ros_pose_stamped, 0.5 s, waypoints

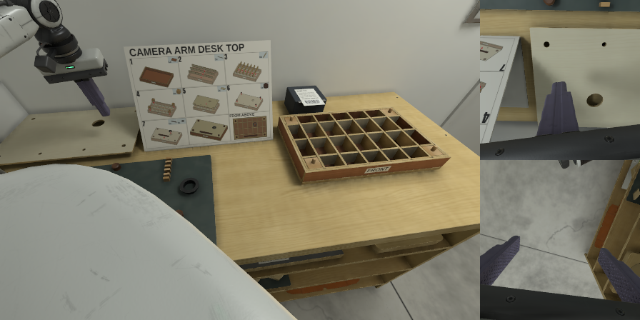R 335 -368 161, 0 0 -100, 53 85 0, 128. L 268 706 122, 11 12 -99, -85 52 -3, 0. Base. Head 41 46. Camera 130 53 467, 52 46 -72, 66 -75 0
right_pose: {position: {x: 0.3346, y: -0.3675, z: 0.1614}, orientation: {x: 0.277, y: 0.961, z: 0.002, w: 0.001}}
right_gripper: {position: 0.1280}
left_pose: {position: {x: 0.2680, y: 0.7065, z: 0.1225}, orientation: {x: -0.490, y: 0.868, z: 0.024, w: 0.077}}
left_gripper: {position: 0.0000}
base: {forward: 0.0000, left: 0.0000, turn_left: 0.000}
head: {pan: 0.722, tilt: 0.803}

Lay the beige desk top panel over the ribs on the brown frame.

right_pose: {position: {x: 0.3348, y: -0.3676, z: 0.1612}, orientation: {x: 0.277, y: 0.961, z: 0.001, w: 0.001}}
left_pose: {position: {x: 0.2505, y: 0.8142, z: 0.0842}, orientation: {x: -0.642, y: 0.759, z: 0.016, w: 0.103}}
left_gripper: {position: 0.0004}
